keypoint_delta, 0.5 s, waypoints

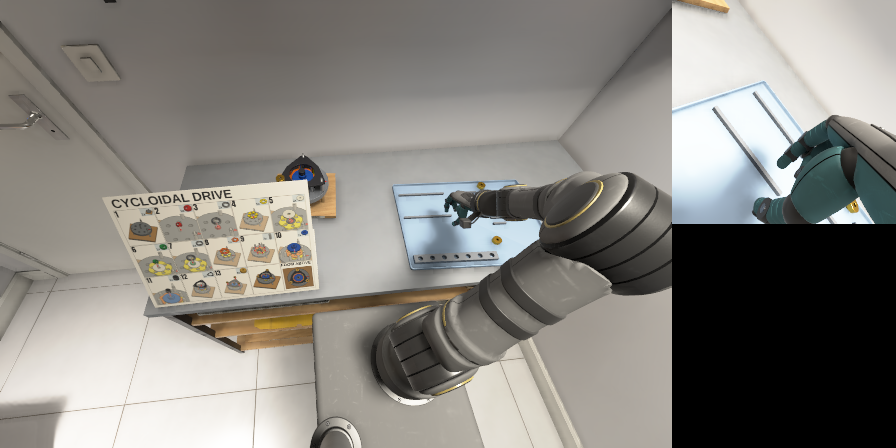R 322 608 429, 0 100 0, -22 0 97, 21, tips 13 16 104, 13 62 105, 6 36 62. Base. Head -6 57. Camera 690, 0 83 55, 100 0 0

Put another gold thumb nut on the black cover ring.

R647532459490501494514500505t500500500i500500500m500500500 B500500500
